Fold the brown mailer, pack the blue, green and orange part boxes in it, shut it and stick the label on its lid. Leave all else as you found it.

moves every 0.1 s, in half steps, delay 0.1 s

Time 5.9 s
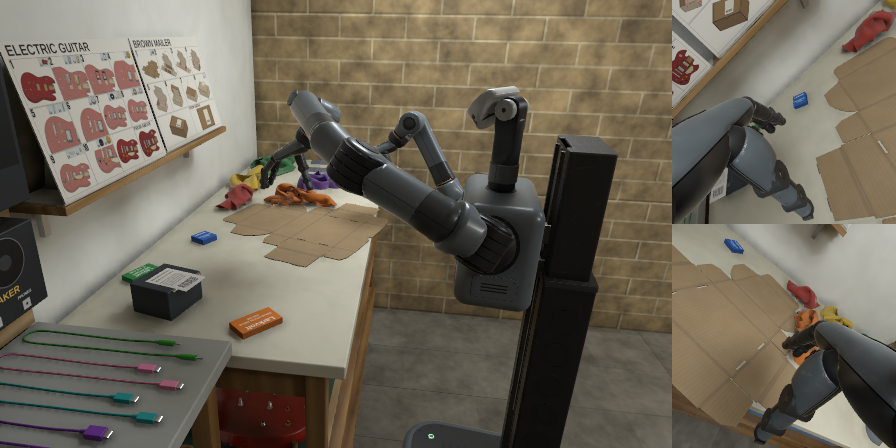C521 R535615660499600500403499525096t517487622i529606624m506607625r482607621e608639644 L468599577500600500597500475096t517513622i529394623m506393625r482393621e511560484

hold
R500496500 L500496500
R500486500e500486500 L500486500e500486500
R500472500e502472499 L500472500e500470500
R502460499e500460500 L502460499e500460500
R501450497e497454503 L501450497e500458500
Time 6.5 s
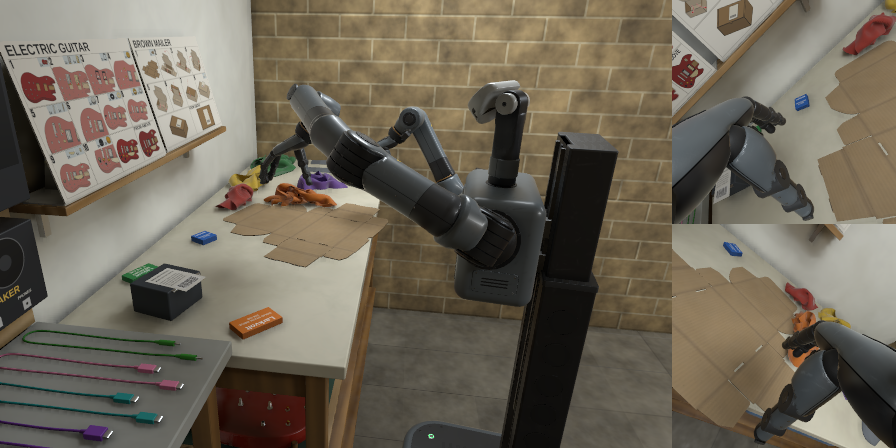C521 R535609660499600500403499525096t517487622i529606624m506607625r482607621e608633644 L468593577500600500597500475096t517513622i529394623m506393625r482393621e511554484

R499448498e497452503 L500448500e503456501
R500456500e499456503 L500456500e501458502
R500460500e500460500 L500462500e500460500
R500460500e500462500 L500460500e500460500
R500460500e500462500 L500460500e500460500
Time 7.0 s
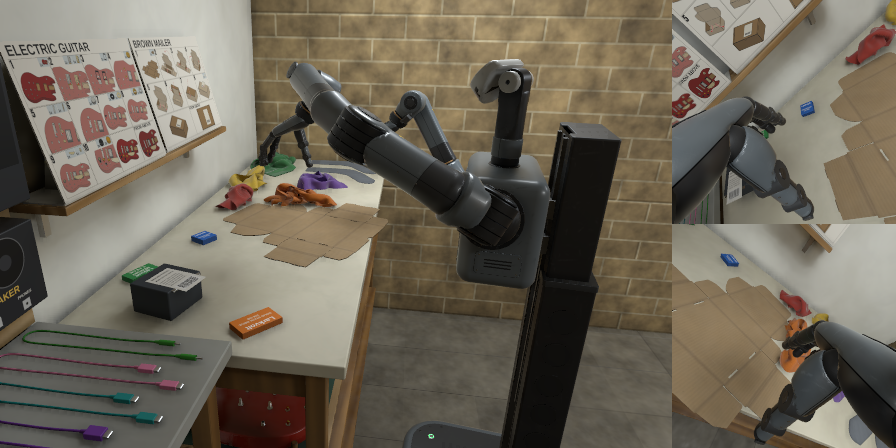C521 R535597660499600500403499525096t517487622i529606624m506607625r482607621e607621644 L468580577500600500597500475096t517513622i529394623m506393625r482393621e512542484

R500462500e500462500 L502462499e500462500
R500462500e500462500 L500462500e499462498
R500462500e502462499 L499462498e499462498
R502460499e500462500 L499462498e500460500
R502462499e500462500 L500462500e500462500
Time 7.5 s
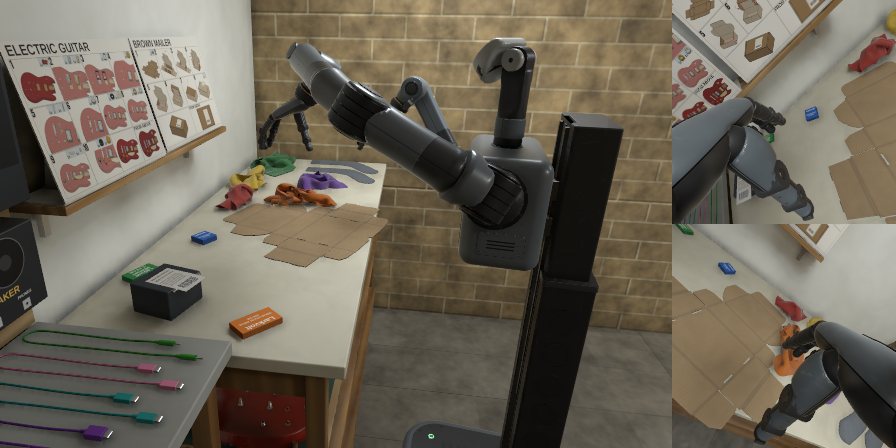C521 R535586660499600500403499525096t517487622i529606624m506607625r482607621e607610644 L468569577500600500597500475096t517513622i529394623m506393625r482393621e512532484

R500466500e501464497 L500464500e498464501
R500476500e504472494 L500476500e497466497
L500490500
R499498498
hold
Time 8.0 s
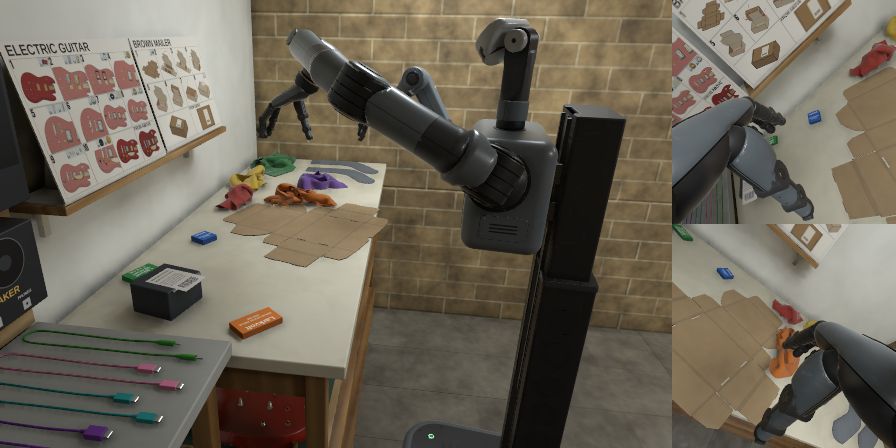C521 R535581660499600500403499525096t517487622i529606623m506607625r482607621e608604643 L468564577500600500597500475096t517513622i529394623m506393625r482393621e511525484

L500498500
hold
hold
B500500504
B500500511
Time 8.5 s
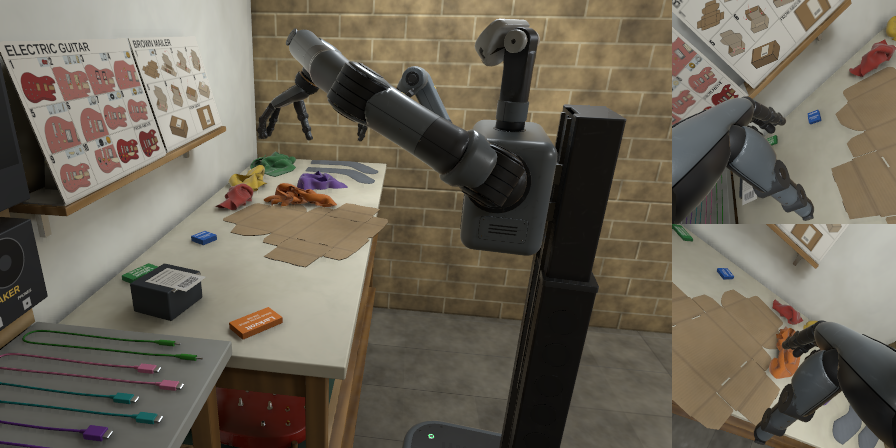C521 R535581660499600500403499525096t517487622i529606624m506607625r482607621e607604644 L468564577500600500597500475096t517513622i529394623m506393625r482393621e511525484

R500500500 B500500520
L499500496 B500500529
R497498497 B500500537
B500500544
B500500551
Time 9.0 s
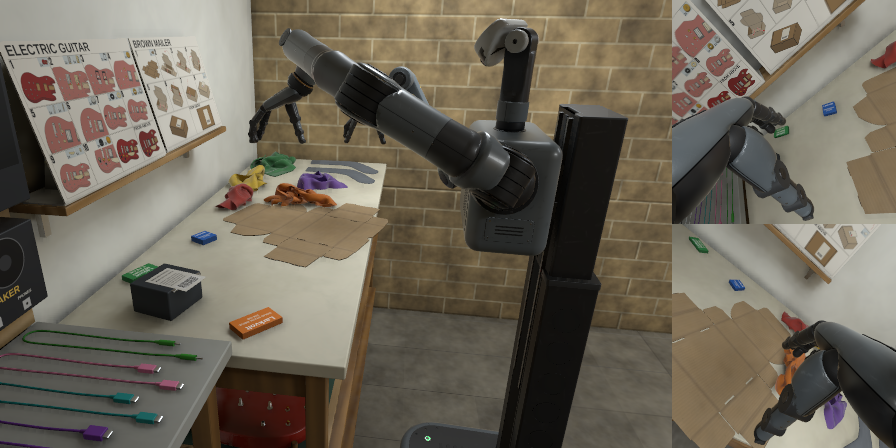C521 R519581650499600500401499513096t517487622i529606623m506607625r482607621e593604643 L462564560500600500599500487096t517513622i529394623m506393625r482393621e516525472

R499500498 L499500498 B500500557
B500500562
B500500567
L501498497 B500500572
R501498497 L501498497 B500500576
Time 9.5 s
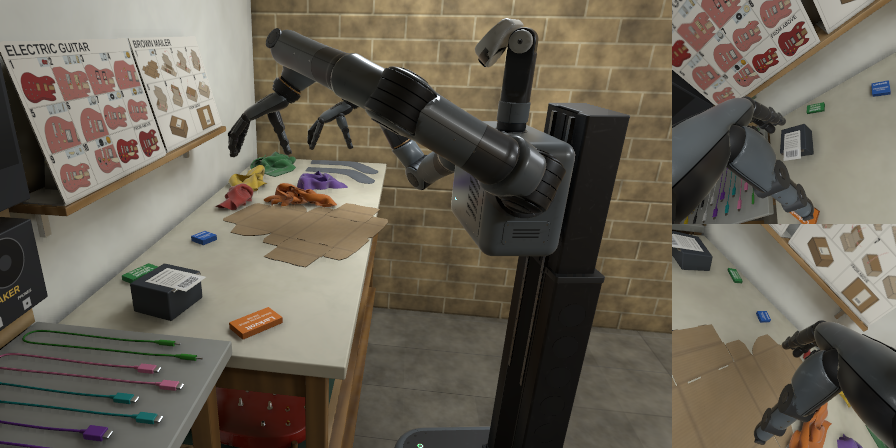C521 R491581625499600500401499489096t517487622i529606624m506607625r482607621e564604635 L457564523500600500599500511096t517513622i529394623m506393625r482393621e531525451

B500500579
B500500581
B500500582
B500500582
L502500499 B500500581
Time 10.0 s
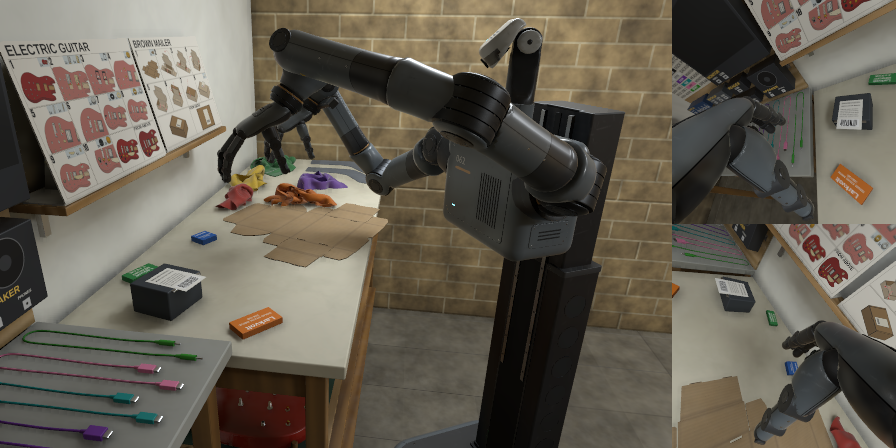C521 R465581583499600500409499459096t517487622i529606623m506607625r482607621e532604616 L464564477500600500591500541096t517513622i529394623m506393625r482393621e557525431

B500500579
B500500577
B500500574
R500500500 B500500569
B500500564
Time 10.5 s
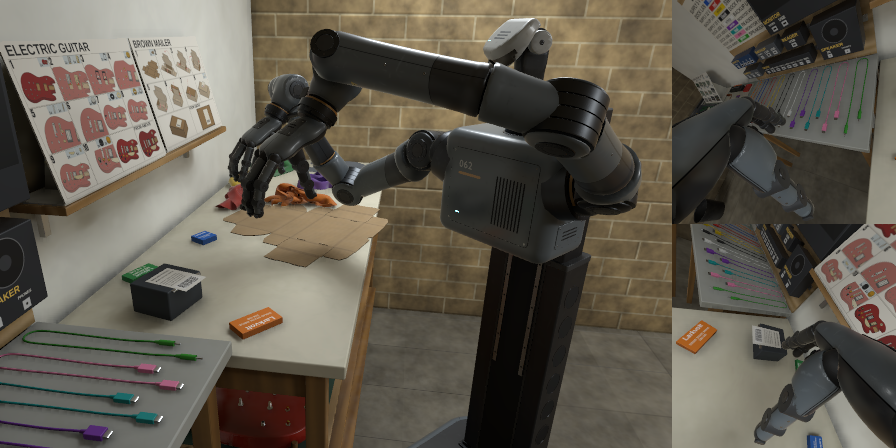C521 R454581539499600500424499434096t517487622i529606623m506607625r482607621e508604590 L484564437500600500576500566096t517513622i529394623m506393625r482393621e585525420

B500500558
B500500552
L499498503 B500500545
R501500504 B500500538
B500500530
